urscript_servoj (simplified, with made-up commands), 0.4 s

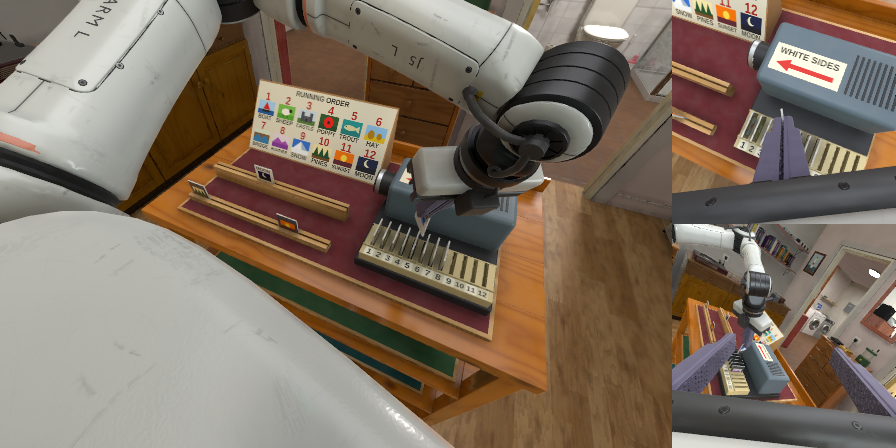R joints 25 33 35 122 -66 93 -45, 379 -229 356, 37 92 -7, 86 -32 41, 128. L joints 116 21 -108 110 -92 92 128, 466 131 148, 35 33 -88, 68 -73 0, 1. Torso joints 279. Base. Head 39 49. Camera 131 49 465, 51 41 -75, 63 -78 0
right: servoj([0.4300, 0.5774, 0.6090, 2.1373, -1.1501, 1.6156, -0.7821])
right: rq_move(0)
left: servoj([2.0211, 0.3605, -1.8846, 1.9152, -1.6109, 1.6112, 2.2372])
left: rq_move(252)
set_torso([0.279])
set_base([0.000, 0.000, 0.0000])
set_head([0.6763, 0.8496])

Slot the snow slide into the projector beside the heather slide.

left: servoj([1.9934, 0.2823, -1.8381, 1.9183, -1.6793, 1.5238, 2.0464])
left: rq_move(255)
set_base([0.000, 0.000, 0.0001])
set_head([0.6749, 0.8496])
